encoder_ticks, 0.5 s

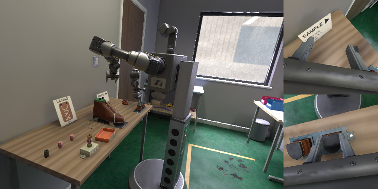R joints 98 -9 -131 113 -43 12 -165, 291 -30 70, -33 -7 -94, -20 98 0, 38. L joints 108 28 -115 116 -38 -23 -48, 578 71 257, 51 -43 -74, -64 -77 0, 76. Torso joints 804. Base. Camera -401 1191 544, 47 -84 -26, -85 -51 9
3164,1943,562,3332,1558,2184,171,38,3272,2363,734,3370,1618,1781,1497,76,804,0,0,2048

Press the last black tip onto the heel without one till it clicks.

3122,1951,569,3308,1528,2167,148,28,3269,2363,733,3366,1620,1784,1493,76,804,0,0,2048
